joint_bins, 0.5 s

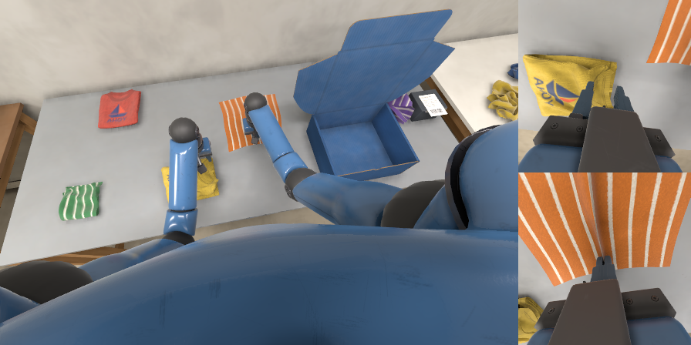R joints -13 25 71 -1 -93 16, 585 -99 818, 5 0 -100, -4 -100 0, 2. L joints -14 8 108 -2 -109 13, 490 123 889, 14 0 -99, 0 -100 0, 40. Torso joints 692. Base. Camera 88 -12 1594, 39 -8 -92, -20 -98 0

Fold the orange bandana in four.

121 93 180 128 106 132 9 122 137 114 127 132 132 107 128 128 128 128
